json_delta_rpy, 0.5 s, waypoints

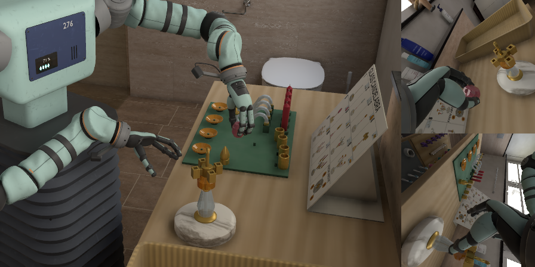R 375 46 133, 81 1 -58, 4 100 7, 79, tips 13 -7 104, 18 84 106, 3 86 105. L 510 165 222, 0 1 -100, -89 45 0, 23, tips 13 -20 104, 21 -55 105, 5 -56 105. Base. Camera 1036 -834 818, -47 74 -48, 84 55 2

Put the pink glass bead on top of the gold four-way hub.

{"right": {"position": {"x": -0.2, "y": -0.9, "z": 0.2}, "thumb": {"thumb_x": -0.1, "thumb_y": -0.9, "thumb_z": 0.5}, "index": {"index_x": 0.1, "index_y": 2.4, "index_z": -0.3}, "middle": {"middle_x": 0.0, "middle_y": 0.0, "middle_z": 0.3}}, "left": {"position": {"x": -5.4, "y": -124.8, "z": 53.9}, "rotation": {"roll": -0.5, "pitch": -0.4, "yaw": -11.6}, "grip": 0.10, "thumb": {"thumb_x": 1.7, "thumb_y": -18.8, "thumb_z": -5.8}, "index": {"index_x": -1.3, "index_y": 9.2, "index_z": -2.8}, "middle": {"middle_x": -0.1, "middle_y": 9.7, "middle_z": -3.4}}, "base": {"forward": 0.2, "left": -0.1, "turn_left": 0.0}}
